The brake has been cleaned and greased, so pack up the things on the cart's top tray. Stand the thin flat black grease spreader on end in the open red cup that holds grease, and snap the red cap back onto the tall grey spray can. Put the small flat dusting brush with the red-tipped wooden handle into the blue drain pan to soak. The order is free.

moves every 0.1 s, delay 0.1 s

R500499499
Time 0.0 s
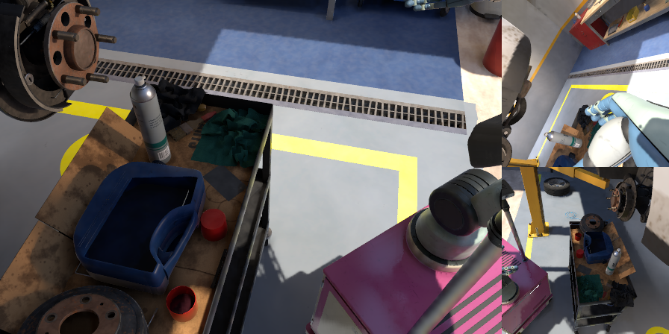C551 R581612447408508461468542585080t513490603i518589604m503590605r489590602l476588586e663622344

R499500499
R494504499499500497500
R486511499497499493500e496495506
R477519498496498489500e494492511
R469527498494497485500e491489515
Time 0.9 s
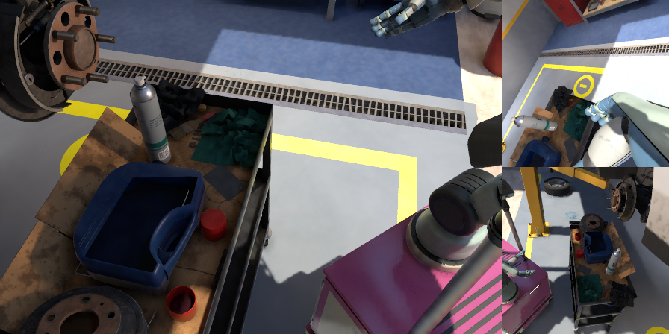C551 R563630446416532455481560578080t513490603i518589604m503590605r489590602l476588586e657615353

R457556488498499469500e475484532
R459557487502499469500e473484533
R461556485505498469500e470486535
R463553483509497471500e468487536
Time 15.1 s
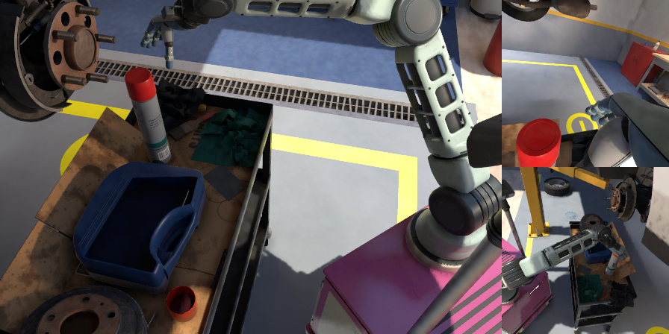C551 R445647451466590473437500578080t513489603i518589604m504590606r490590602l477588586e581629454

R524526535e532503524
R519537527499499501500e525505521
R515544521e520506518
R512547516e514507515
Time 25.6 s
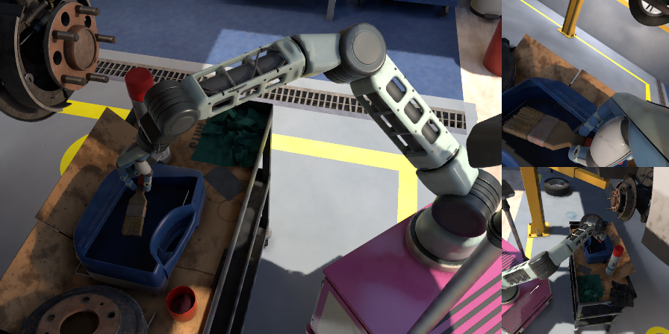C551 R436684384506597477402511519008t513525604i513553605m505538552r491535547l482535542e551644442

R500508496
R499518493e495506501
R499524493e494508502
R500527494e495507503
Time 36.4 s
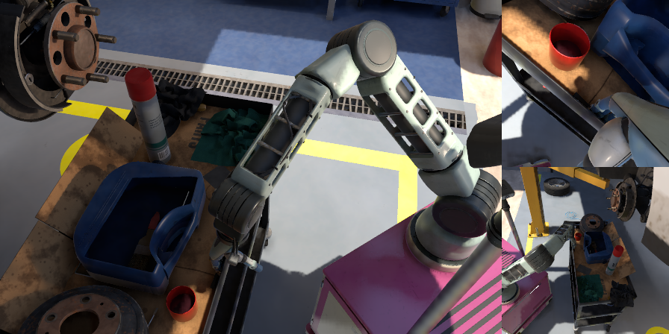C551 R488717352547587484416550520080t513490603i518589604m503589605r489590602l477587586e553637435

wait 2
R498499501
R495499501
R493499501
R491499502
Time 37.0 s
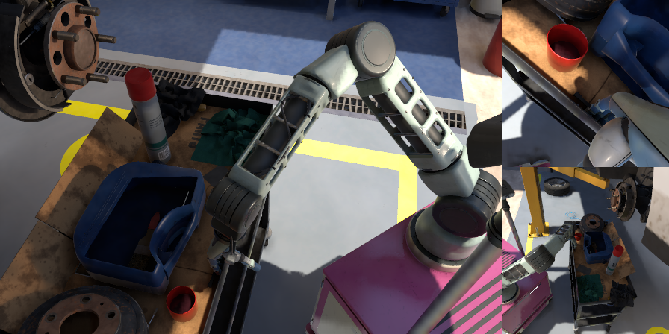C551 R487717352547587484416550520080t513490603i518589604m503590605r489590602l477587586e553638435

R490499502
R490499502
R492499501
R494499501
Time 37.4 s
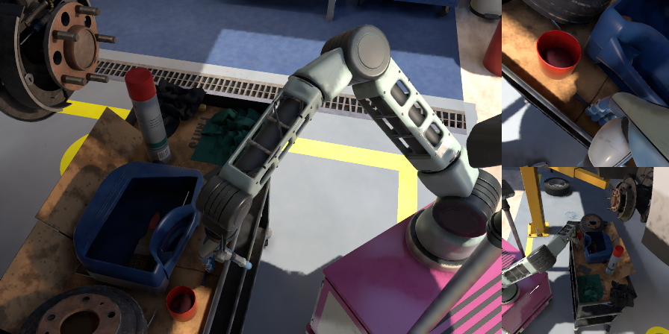C551 R482717353547587483416550520080t513490603i518589604m503590605r489590602l477587586e551640435

R496499501
R498499501
R499499500
hold
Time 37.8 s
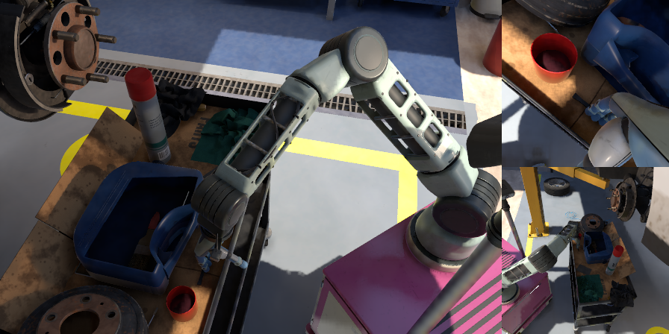C551 R480717354547587483416550520080t513490603i518589604m503590605r489590602l477587586e550641434

R501499499
hold
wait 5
R503488499
R505476499e508493501
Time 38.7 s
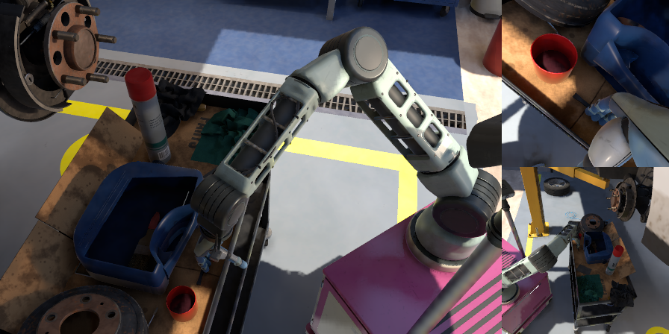C551 R480717354547586483416550520080t513490603i518589604m503590605r489590602l477587586e549641434

R504471502499500506500e516487504
R502474507499500511500e525482507
R500482510499500515500e528480508
R498490511499500518500e529481508
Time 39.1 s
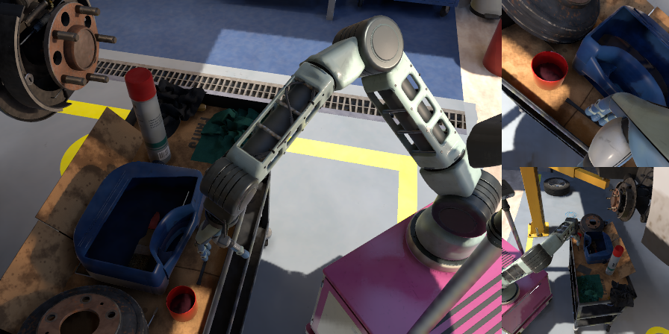C551 R481706355538591482411541519080t513490603i518589604m503590605r489590602l477587586e556635436

R496496513499500519500
R496497512498500518500
R497497511498500517500
R498497510499500515500
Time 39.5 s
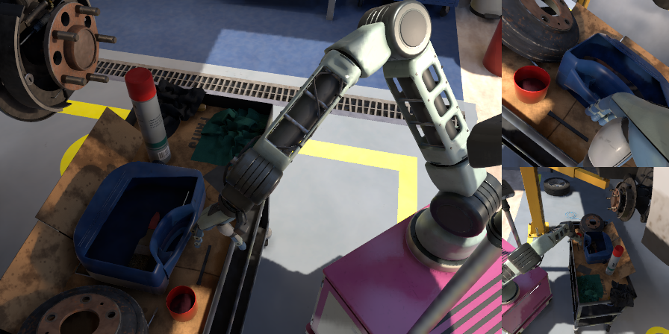C551 R478705361512597480403516519080t513490603i518589604m503590605r489590602l477587586e569627438

R499498507499500512500
R499498504499500508500
R500499503500500504500
hold
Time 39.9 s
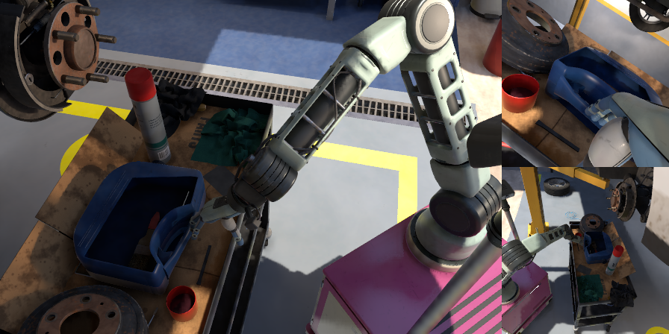C551 R477704364497598479402501518080t513490603i518589604m503590605r489590602l477587586e577622436

hold
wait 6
Ri499500500m500495500r500499500
Ri498500500m500476497r500484501l500495502
Ri496500500m501455481r501460492l501475505
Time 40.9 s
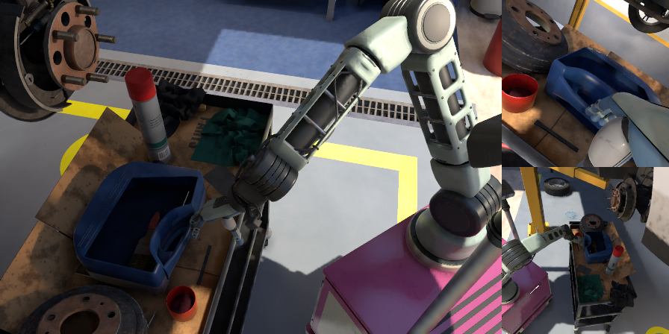C551 R477704364497598479402501518080t513490603i517589604m503581605r489586603l477586587e578621436

Ri496500500m502456466r502448468l505451490
Rm501474463r502463454l506453466
Rm501491476l503475461
Rm500499491l501496475
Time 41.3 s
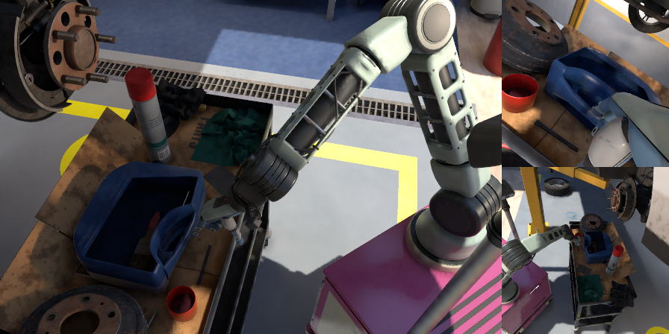C551 R477704364497598479402501518061t513490603i513589604m505537568r491534564l482533567e578621436

Rm500499497l500501491
Rt500506501i500497501m500500499r500500499l500500497
R500501499t500511499i500490500
R498503499t500514493i500489497
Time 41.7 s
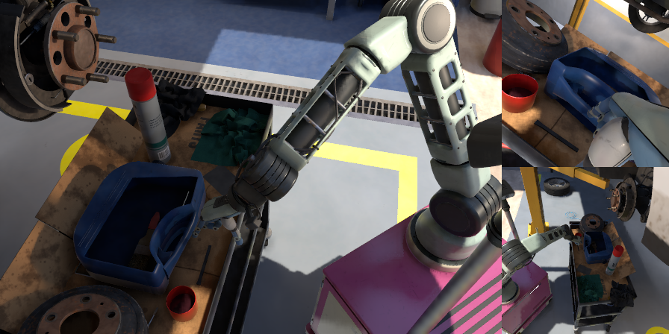C551 R477704364497598479402501518056t513493604i513587604m505537563r492533556l482533551e578621436

R498503499t500513488i500487489
R498503499t500510488i500489487
R498504499t500511493i500490491
R497504499t501510497i501490496e494504502
